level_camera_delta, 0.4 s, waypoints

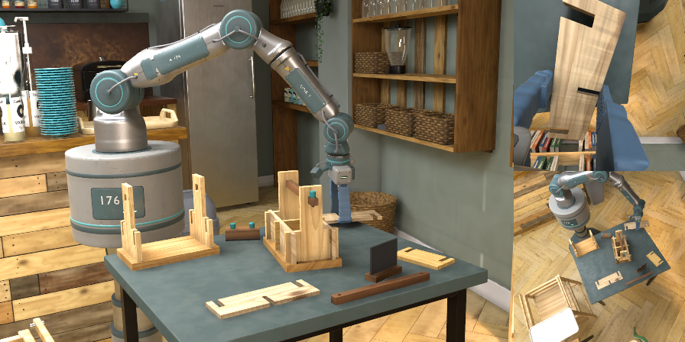R 215 456 1675, -1 99 13, -15 -13 98, 69. Base. Camera 481, -1 19 98, 100 3 0

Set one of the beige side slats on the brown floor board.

R526406418474509453490 B500500500
